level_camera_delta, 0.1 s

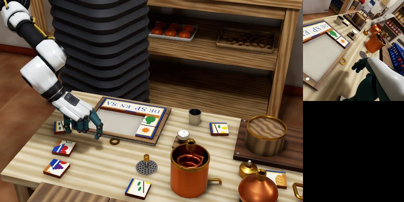R -207 761 978, 2 100 -1, 97 -3 -24, 78, tips 15 0 124, 24 93 125, 6 93 125, -10 40 66, -22 39 59. Base. Camera 1579, 0 56 83, 100 0 0

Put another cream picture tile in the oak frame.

R454512488501499502501t500500500i500500500m500500500r500500500l500500500 B500500500
